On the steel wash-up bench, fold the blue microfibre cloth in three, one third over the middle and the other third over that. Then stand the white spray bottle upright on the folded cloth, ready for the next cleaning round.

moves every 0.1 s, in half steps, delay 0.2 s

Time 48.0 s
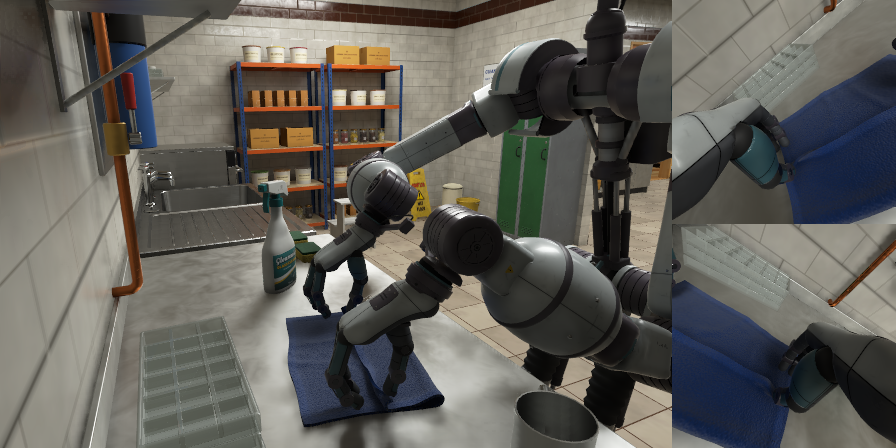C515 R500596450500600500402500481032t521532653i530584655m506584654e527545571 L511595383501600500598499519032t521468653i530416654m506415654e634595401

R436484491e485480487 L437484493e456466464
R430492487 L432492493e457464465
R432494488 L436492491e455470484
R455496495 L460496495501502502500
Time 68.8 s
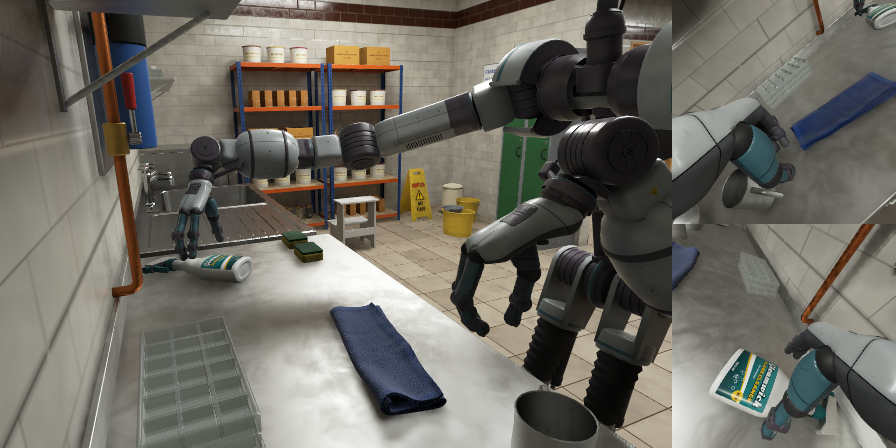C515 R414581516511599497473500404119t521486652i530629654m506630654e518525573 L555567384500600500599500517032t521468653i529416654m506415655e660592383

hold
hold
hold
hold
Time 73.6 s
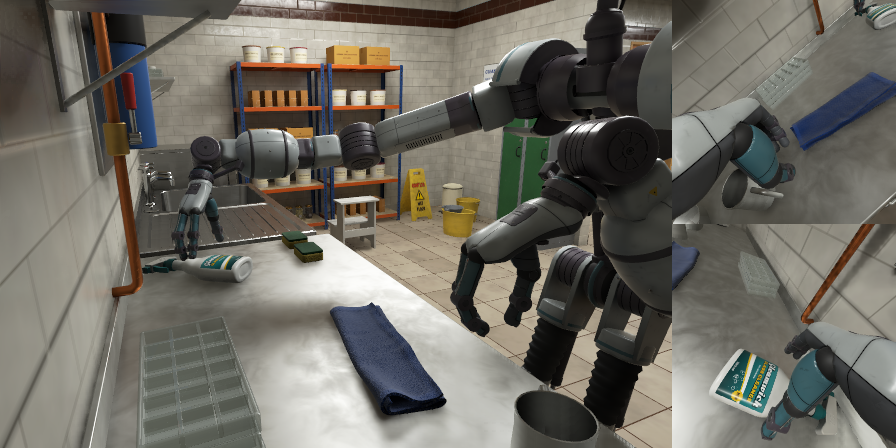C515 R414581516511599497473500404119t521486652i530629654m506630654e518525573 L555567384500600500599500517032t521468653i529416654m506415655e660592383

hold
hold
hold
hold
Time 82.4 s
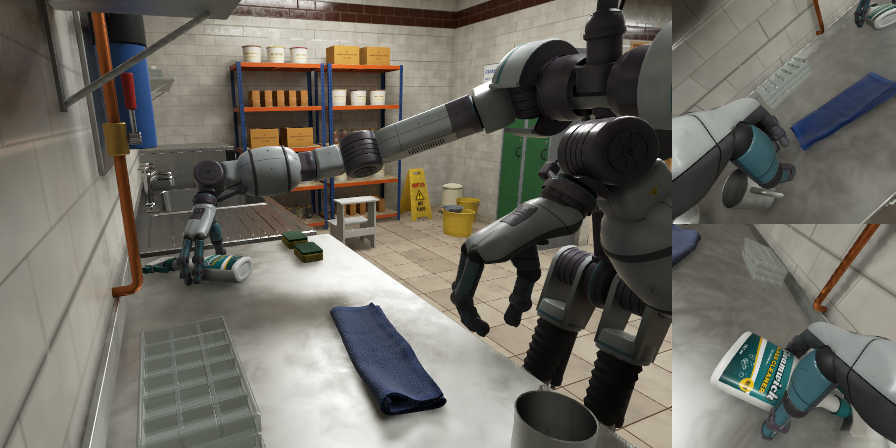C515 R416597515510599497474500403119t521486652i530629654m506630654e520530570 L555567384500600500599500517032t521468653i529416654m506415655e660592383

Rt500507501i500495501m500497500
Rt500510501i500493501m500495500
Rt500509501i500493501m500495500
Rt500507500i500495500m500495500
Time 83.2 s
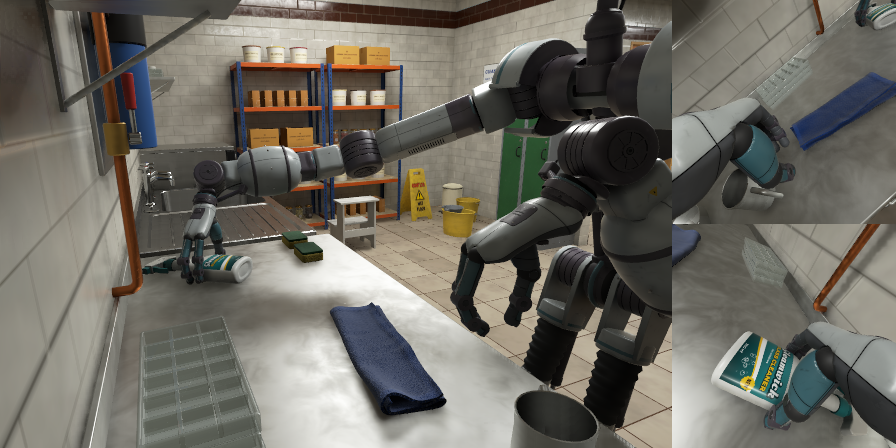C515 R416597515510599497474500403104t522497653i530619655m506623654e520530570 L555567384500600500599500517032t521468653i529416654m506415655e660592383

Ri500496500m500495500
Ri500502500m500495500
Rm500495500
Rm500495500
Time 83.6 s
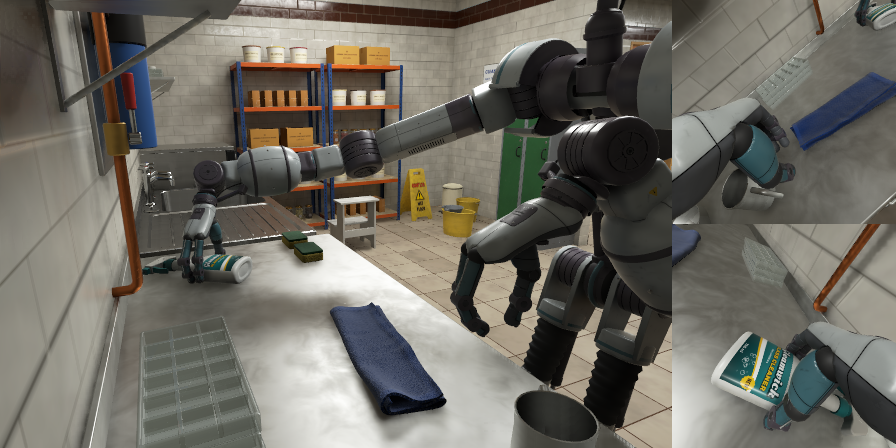C515 R416597515510599497474500403100t522496653i530615655m506617654e520530570 L555567384500600500599500517032t521468653i529416654m506415655e660592383

Rm500495500
Rm500495500
Rt500509501i500496500m500498500
Rt500521502i500488501m500495500
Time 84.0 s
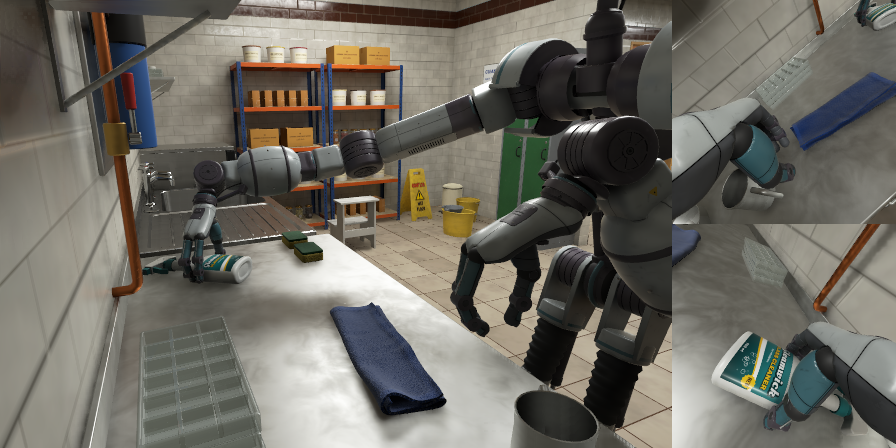C515 R416597515510599497474500403099t522496653i530618655m506611654e520530570 L555567384500600500599500517032t521468653i529416654m506415655e660592383

Rt501532501i499482501m500491499
Rt501531500i499482501m500489499
Rt501531500i499480501m500487499
hold
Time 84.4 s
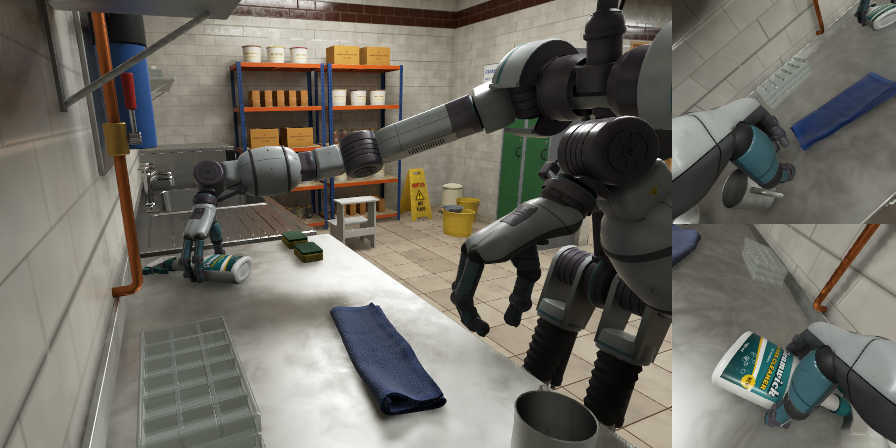C515 R416597515510599497474500403092t522500654i530615655m506611655e520530570 L555567384500600500599500517032t521468653i529416654m506415655e660592383

hold
hold
hold
hold
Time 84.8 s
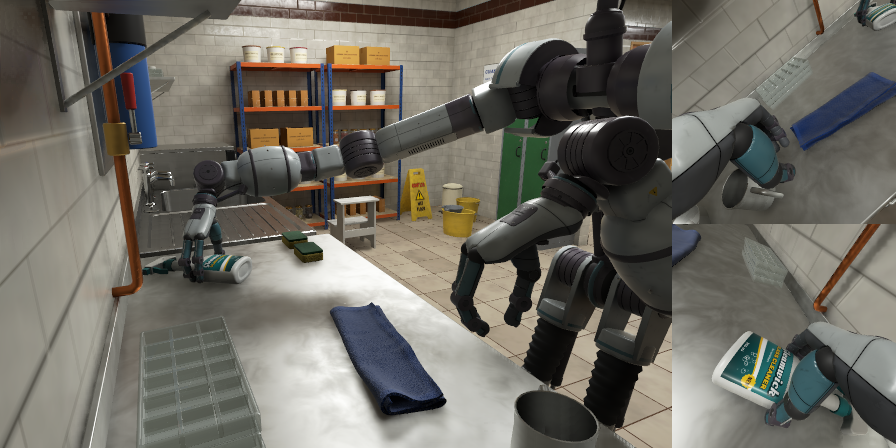C515 R416597515510599497474500403092t522501654i530615655m505610655e520530570 L555567384500600500599500517032t521468653i529416654m506415655e660592383

hold
hold
hold
hold
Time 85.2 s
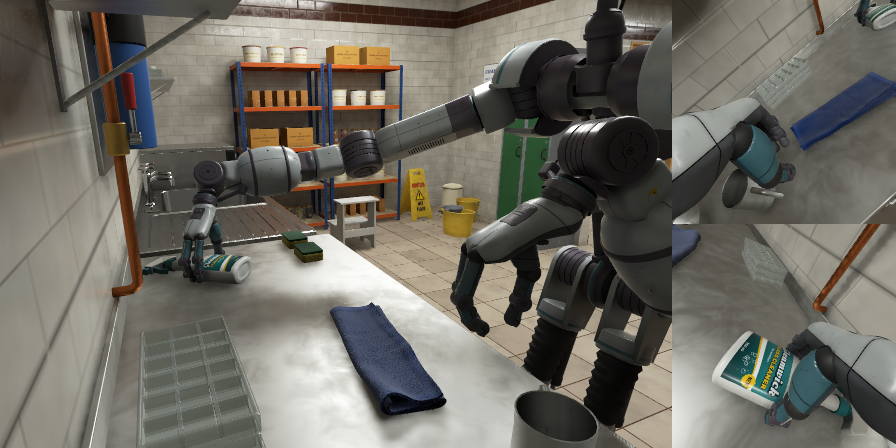C515 R416597515510599497474500403092t522501654i530615655m505610655e520530570 L555567384500600500599500517032t521468653i529416654m506415655e660592383

hold
hold
hold
hold
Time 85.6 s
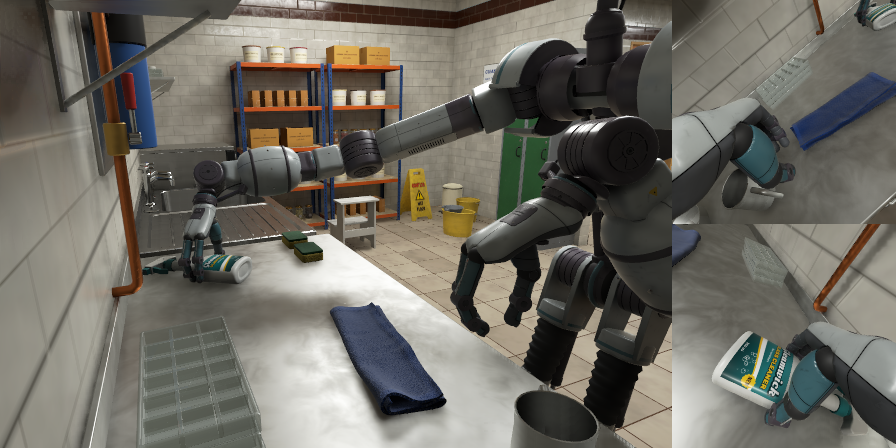C515 R416597515510599497474500403092t522501654i529615655m505610655e520530570 L555567384500600500599500517032t521468653i529416654m506415655e660592383

hold
hold
R502498499502500504500
R503490496503500510500
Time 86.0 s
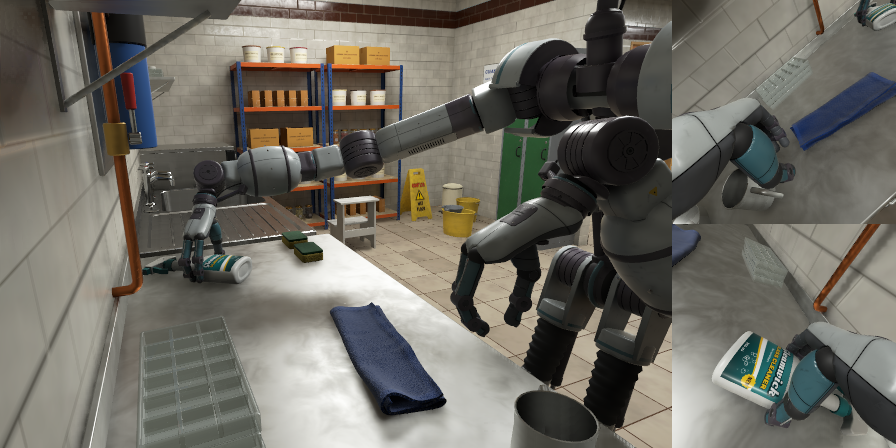C515 R416597515510599497474500403092t522501654i529615655m505610655e520530570 L555567384500600500599500517032t521468653i529416654m506415655e660592383

R506482495505500520500
R514470491507500528500t500530499
R519464489508500534500
R523460487508500536500
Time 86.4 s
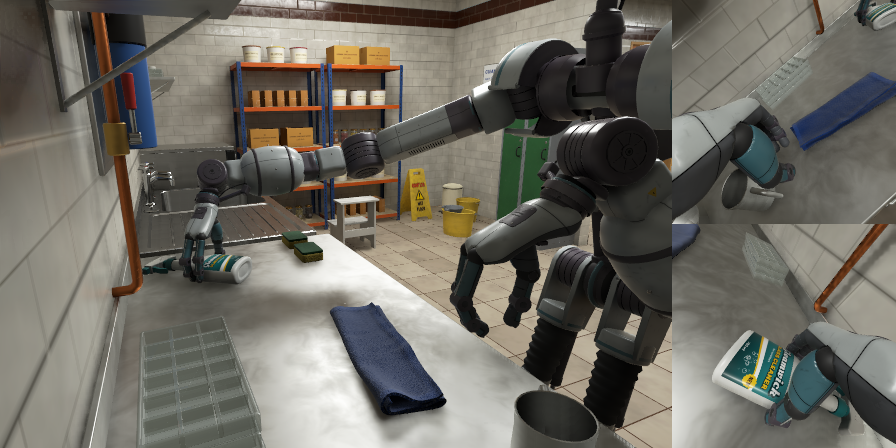C515 R416597515504600500474501403092t522501654i530615655m505610655e522532576 L554567384500600500599500517032t521468653i529416654m506415655e660592383

R524466486508500536500
R524468486508500534500
R527474487508500534500
R529474486508500534500
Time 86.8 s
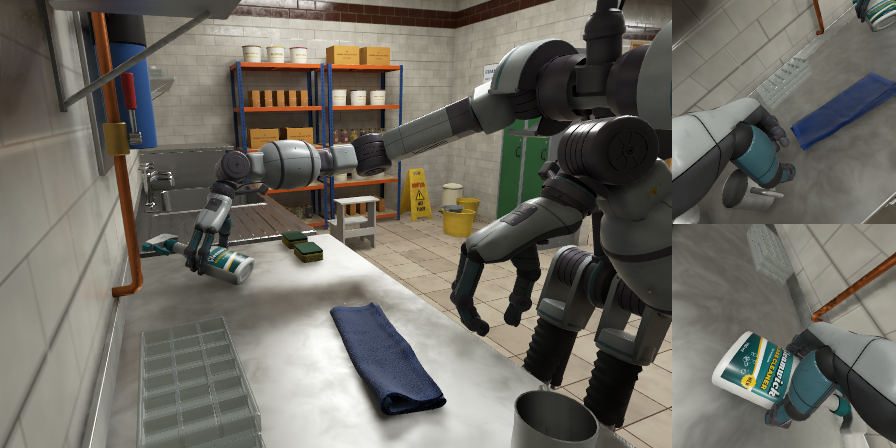C515 R418591513483598505474501403092t521500653i530615655m505610655e529533592 L555567384500600500599500517032t521468653i529416654m506415655e660592383

R532476484510498535500
R534476483510498535500
R533478482509500533500e526498536
R534480483508500534500e526502532
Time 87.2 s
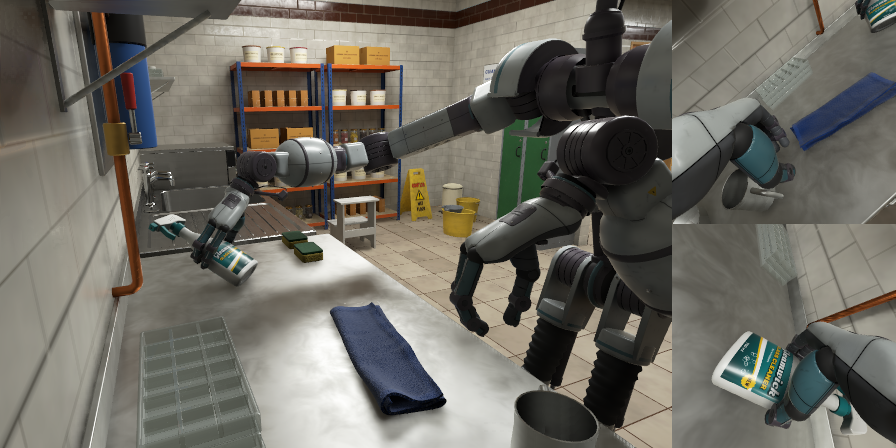C515 R423586510456589512474500404092t521500653i530615655m505610655e536532603 L554567384500600500599500517032t521468653i529416654m506415655e660592383

R536482483508500536500
R539484484510500535500
R540486483510500535500
R539488484510500535500
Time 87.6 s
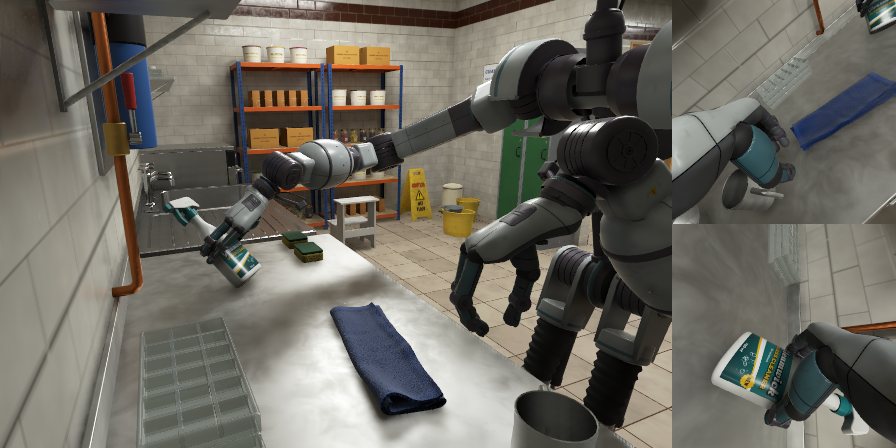C515 R429581507436575517474500404091t522500653i530615655m505610655e541533610 L554567384500600500599500517032t521468653i529416654m506415655e660592383

R539490484510500535500
R540490481510500535500
R540490481510500535500
R540494483510500535500
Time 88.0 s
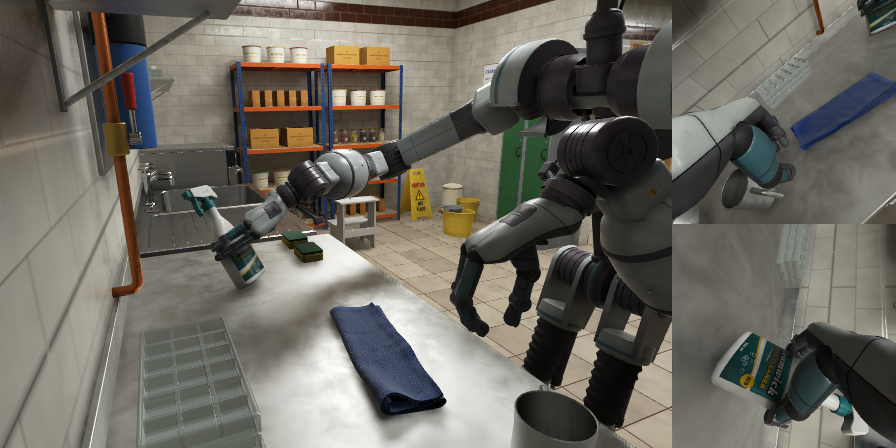C515 R436579504420556522474500404091t523500653i530615655m505609655e548541612 L554567384500600500599500517032t521468653i529416654m506415655e660592383

R541494484511500537500
R542498482511500537500t497530499m501489498
R540498483510500535500
R535498485509500529500
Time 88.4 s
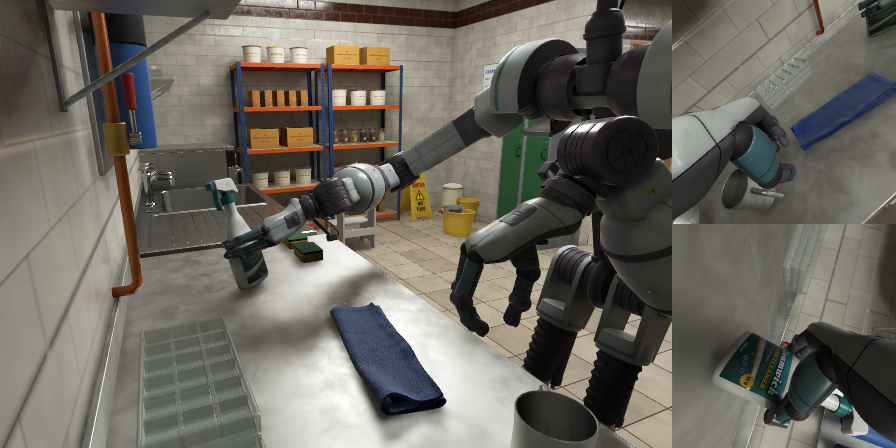C515 R443577500409533524474500403091t523501653i530615655m505609655e555551611 L554567384500600500599500517032t521468653i529416654m506415655e660592383

R526498490508500521500
R513496494503500512500
R504498498
hold
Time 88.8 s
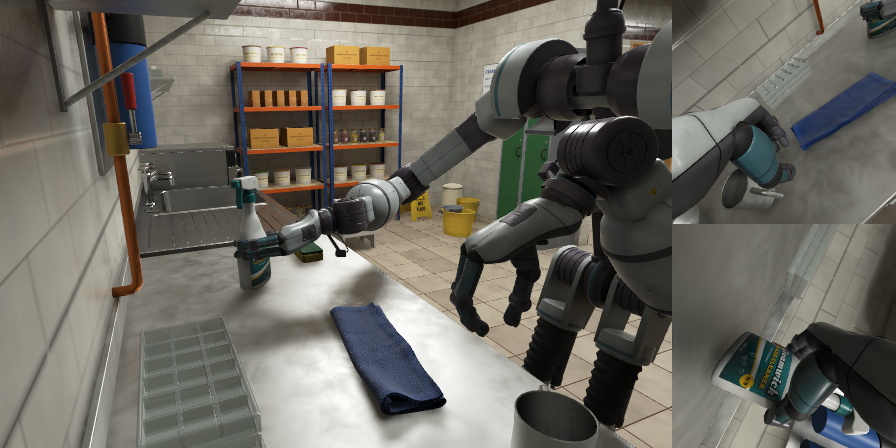C515 R450576497404513525474500403091t523500653i531615655m506609654e562561609 L555567384500600500599500517032t521468653i529416654m506415655e660592383

hold
R514488487500498500500
R525478474500496500500
R538466459500494500500e487494495
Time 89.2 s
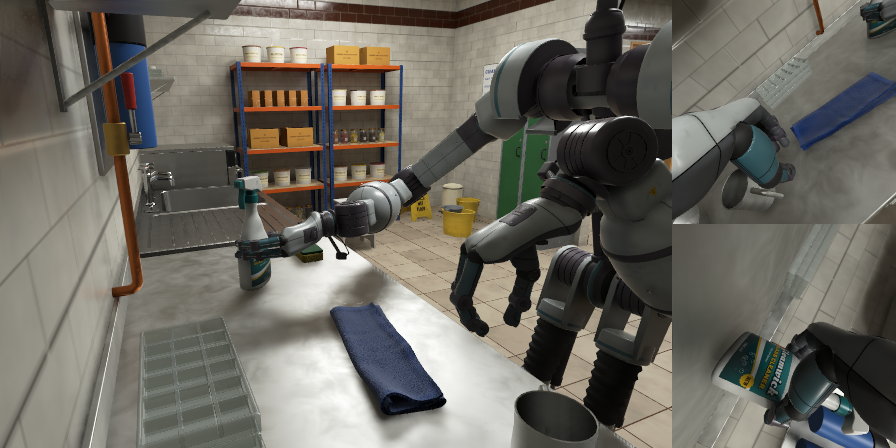C515 R450576497404511525474500403091t523500653i531615655m506609654e563561609 L554567384500600500599500517032t521468653i529416654m506415655e660592383

R544462452500492500500e485494492
R549464445500492500500e486502485
R553472444500492500500e490510478
R557484439500490500500e494514478
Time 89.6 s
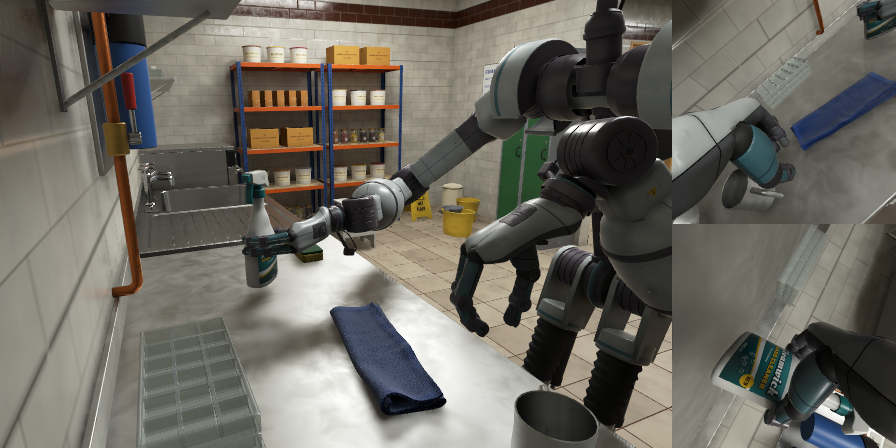C515 R457571490403511522478500402091t523500653i531615655m506609654e561561608 L555567384500600500599500517032t521468653i529416654m506415655e660592383

R560488436500486500500t496530499m502489499e497514479
R564492429500484500500e497516475
R565498428500486500500e496524469
R565496428500486500500e496526464
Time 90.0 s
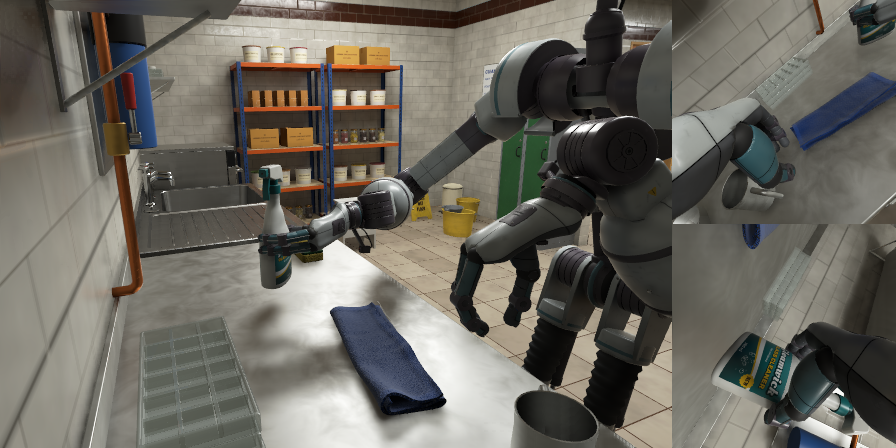C515 R468567477402511515485500401091t522500653i531615655m506609654e559564603 L554567384500600500599500517032t521468653i529416654m506415655e660592383

R566496426500486500500e497526461
R566494426500488500500e498526459
R565496428500488500500e498526454
R565498428500486500500e498526454
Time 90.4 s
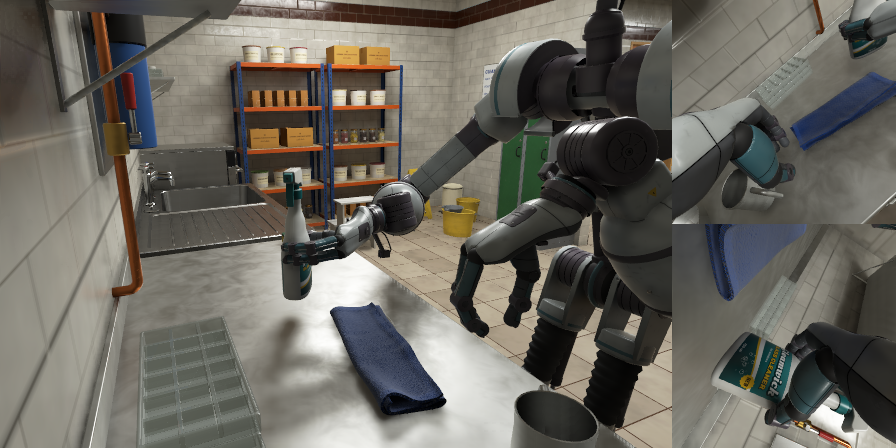C515 R482567462401511505495500400091t522501653i531615655m507610654e559569596 L554567384500600500599500517032t521468653i529416654m506415655e660592383

R565498428500486500500e497526453
R565496428500488500500e498526450
R566496426500488500500e499524447
R565496427500486500500t498530500m500489499e499522447
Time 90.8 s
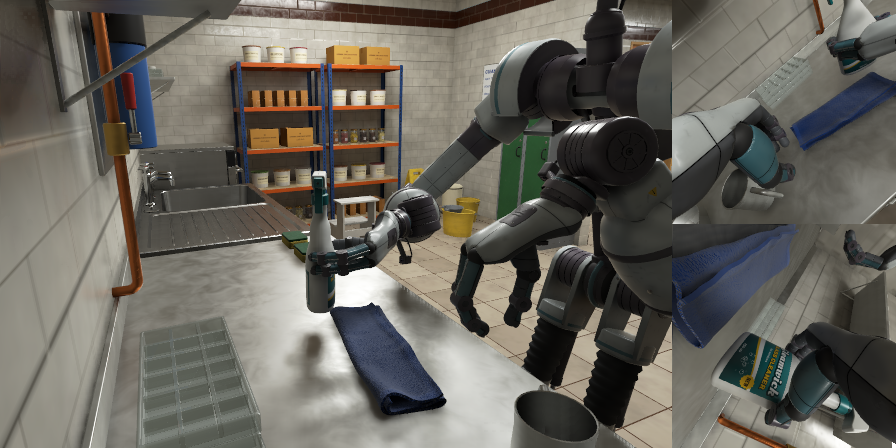C515 R495567447401510496504500400091t522500653i531615655m507610654e559575587 L555567384500600500599500517032t521468653i529416654m506415655e660592383

R564498429500486500500e500522449
R554502443499490498500e502520454
R543502455500494500500e504518462
R535510463500496500500e509518467
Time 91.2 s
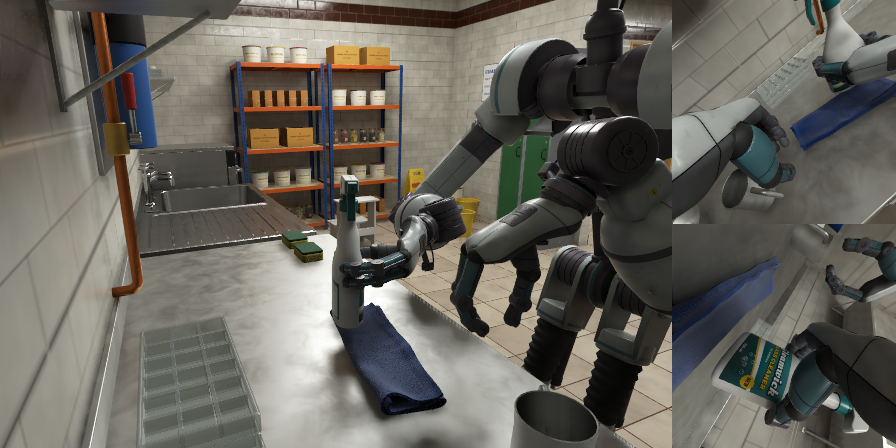C515 R506567433401510488512500401091t522501653i531615655m506610654e559580576 L555567384500600500599500517032t521468653i529416654m506415655e660592383

R530520466e514520469
R525518470
R521512479
R513506489
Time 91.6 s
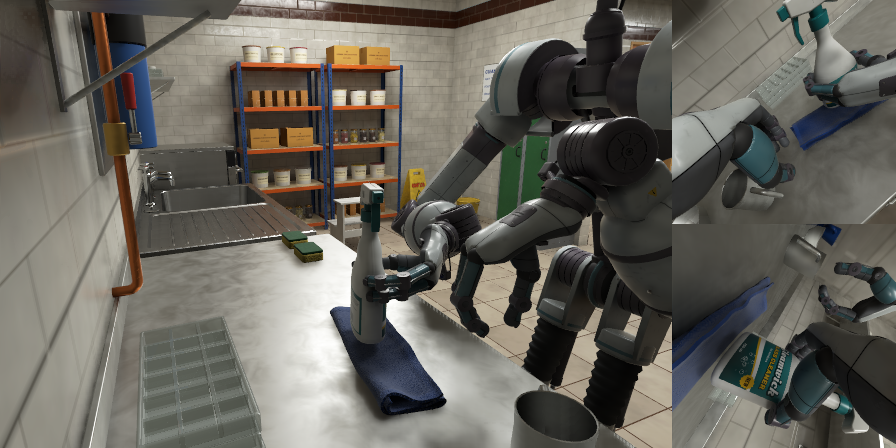C515 R515569424402510484516500401091t522500653i531615655m506610654e561584568 L555567384500600500599500517032t521468653i529416654m506415655e660592383

hold
R500496500
hold
Rt499530500
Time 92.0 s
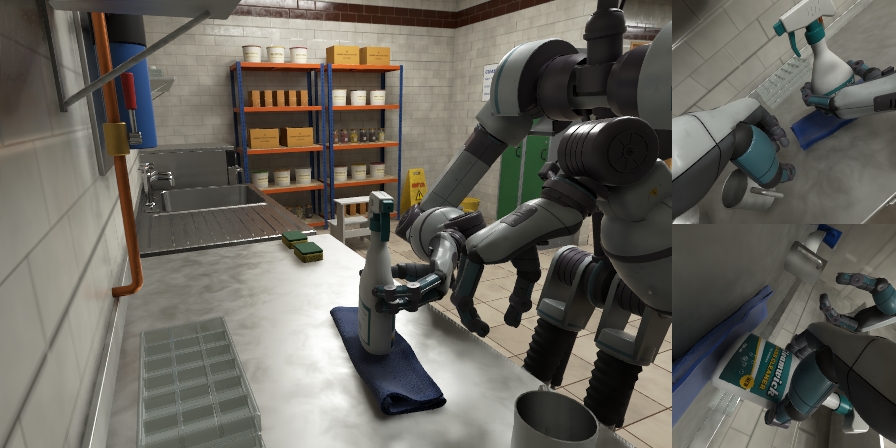C515 R519572420402510484516500401091t522500653i531615655m506610654e564586565 L555567384500600500599500517032t521468653i529416654m506415655e660592383

hold
hold
R503496501
hold
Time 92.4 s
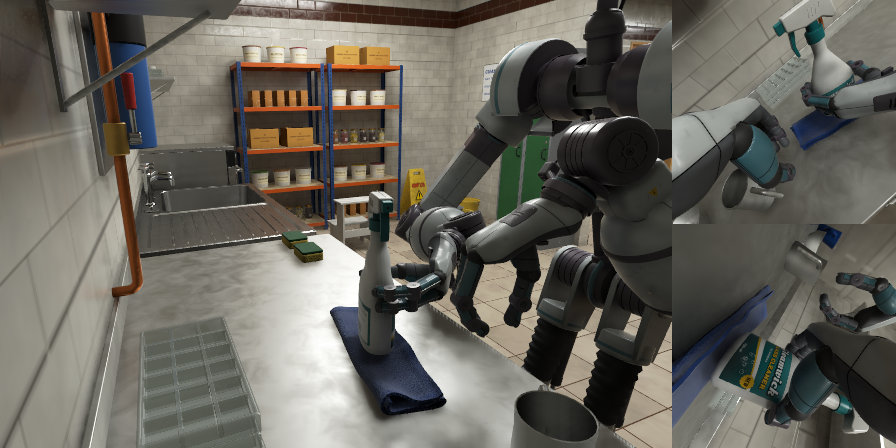C515 R519572420402510484516500401091t522500653i531615655m506610654e563586565 L555567384500600500599500517032t521468653i529416654m506415655e660592383

hold
hold
R500502500
R498510501
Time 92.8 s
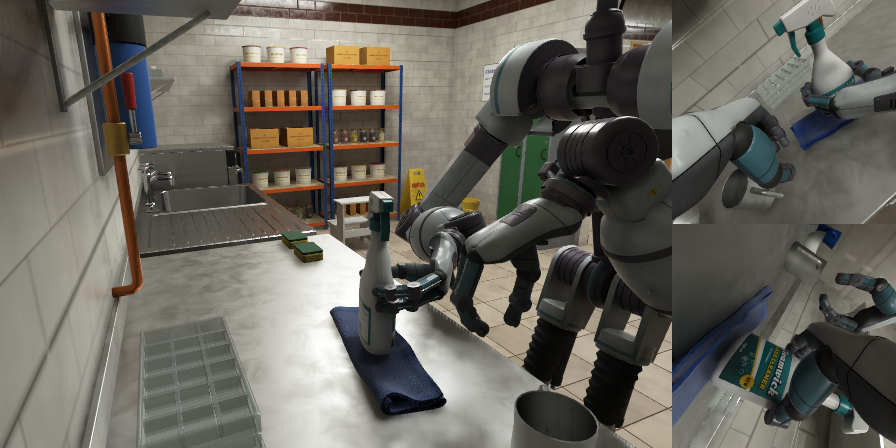C515 R519572420402510484516500401091t522500653i531615655m506610654e564586565 L555567384500600500599500517032t521468653i529416654m506415655e660592383

R498516501
R500518500
R500514500
R500510500
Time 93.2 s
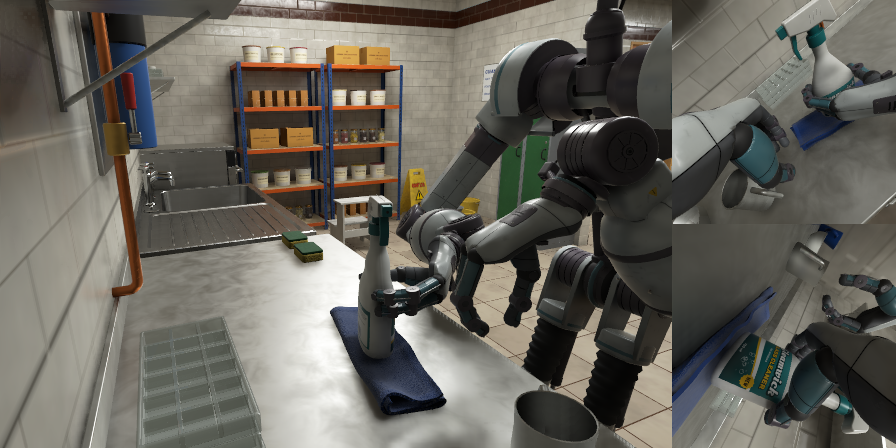C515 R518574420402510484516500401091t522500653i531615655m506610654e564587565 L555567384500600500599500517032t521468653i529416654m506415655e660592383

R501506502
hold
Rt501530500i498481500
hold
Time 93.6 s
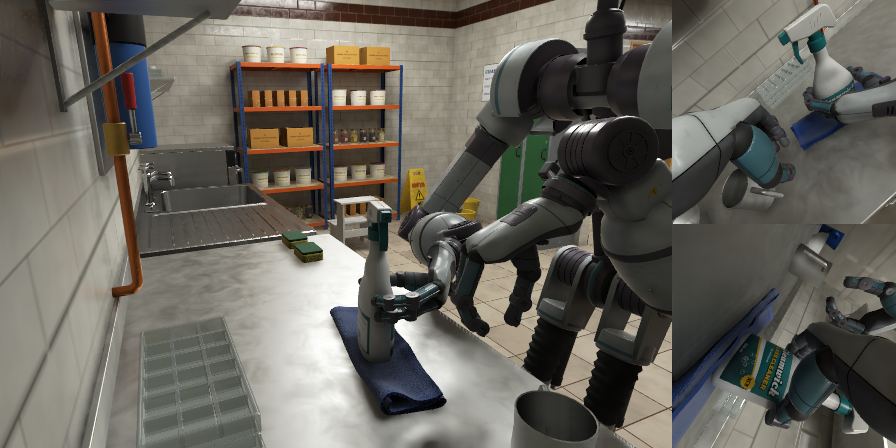C515 R518576420402510484516500401091t521500653i530615655m506610654e566587566 L555567384500600500599500517032t521468653i529416654m506415655e660592383

R500504500t501523501i498485501m501491500
R500500500t500508501i500495501m501497500
R500498500t500499500i501500500m501500500
Ri501501500m500501500
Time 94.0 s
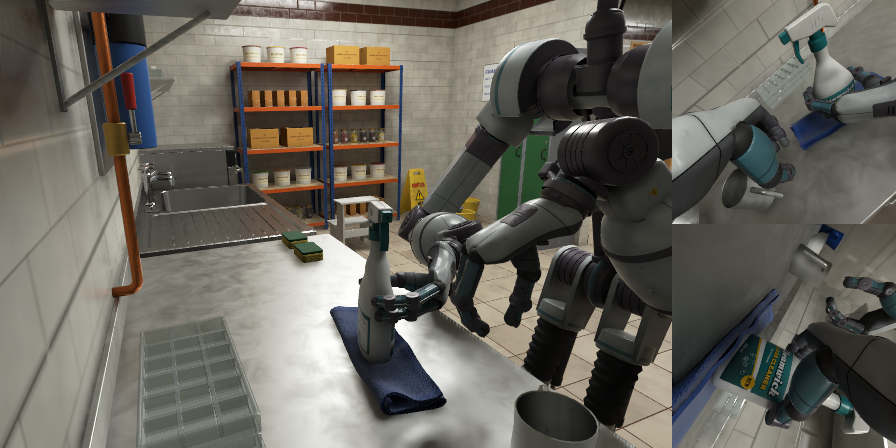C515 R518576420402510484516500401092t521500653i530615655m505610654e566587566 L555567384500600500599500517032t521468653i529416654m506415655e660592383

Rm500501500
R500498500t500500501i500501500m500501500
Rt500498500i500503500m500503500
Rt500494500i500505501m501509500
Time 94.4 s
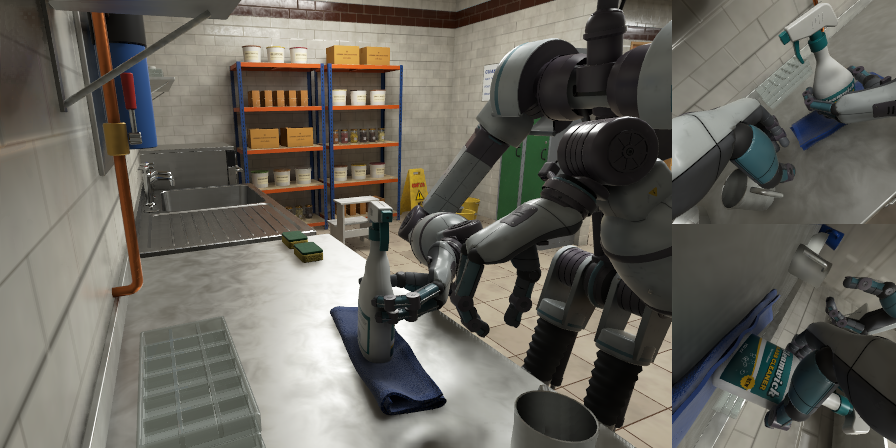C515 R518576420402510484516500401096t521498653i530617655m505611655e566587566 L555567384500600500599500517032t521468653i529416654m506415655e660592383

R504498500t500491499i500509500m501515500
R517496503t501491499i500509499m500515500
R534494506
R550492507e517510503
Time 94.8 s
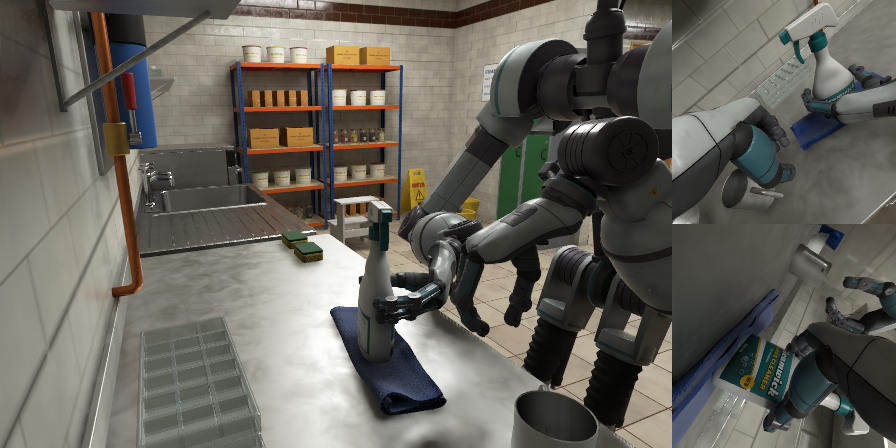C515 R519576420402510484516500401110t521491653i530624655m506620655e566587566 L555567384500600500599500517032t521468653i529416654m506415655e660592383

R562490508e521512501
R567488510i499501500
R568484512
R572476512
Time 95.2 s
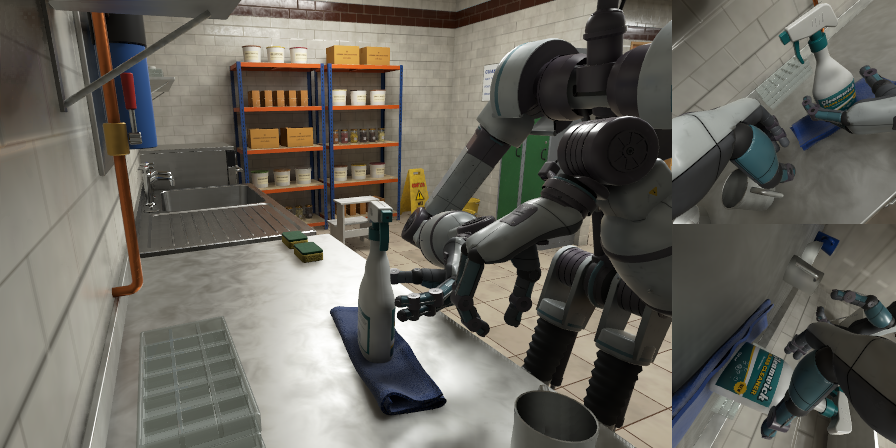C515 R528574421402510484516500401119t522487652i531629654m505630655e569589566 L555567384500600500599500517032t521468653i529416654m506415655e660592383

R574474511
R564472509e526516490
R550478507e517512490
R527486505
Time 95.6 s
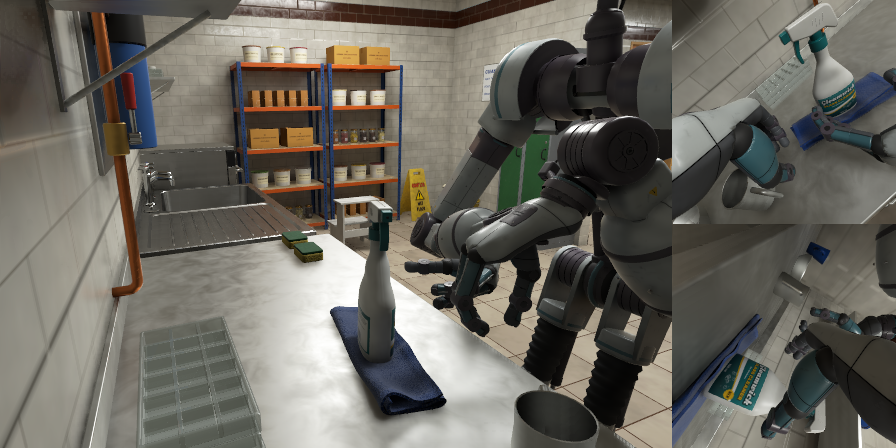C515 R542570424402510484516500401119t522487652i530630653m505630655e576593566 L555567384500600500599500517032t521468653i529416654m506415655e660592383

hold
hold
hold
hold
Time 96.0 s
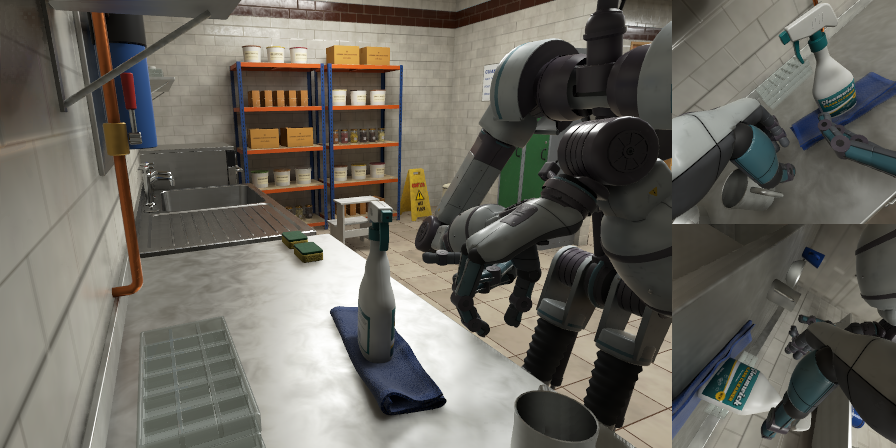C515 R549567425402510484516500401119t522487652i530630653m505630655e578595564 L555567384500600500599500517032t521468653i529416654m506415655e660592383

hold
hold
R499502498
hold
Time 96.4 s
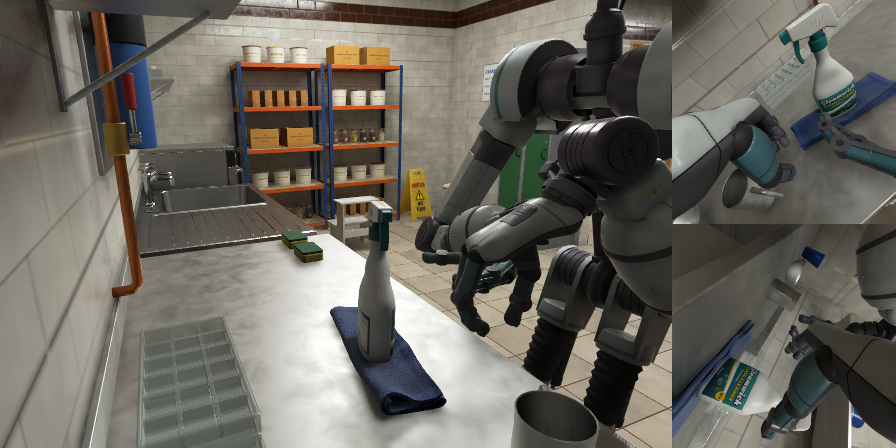C515 R549567425402510484516500401119t522487652i530630653m505630655e578595564 L555567384500600500599500517032t521468653i529416654m506415655e660592383

hold
hold
hold
hold
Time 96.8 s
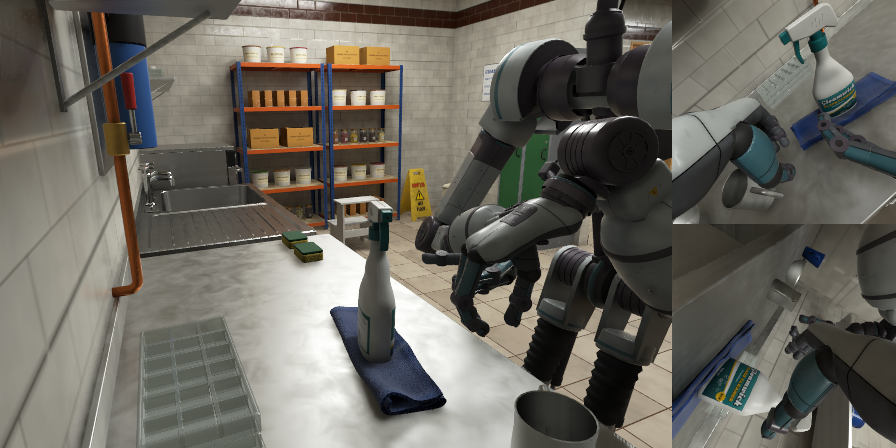C515 R549567425402510484516500401119t522487652i530630653m505630655e578595564 L555567384500600500599500517032t521468653i529416654m506415655e660592383

hold
hold
hold
hold
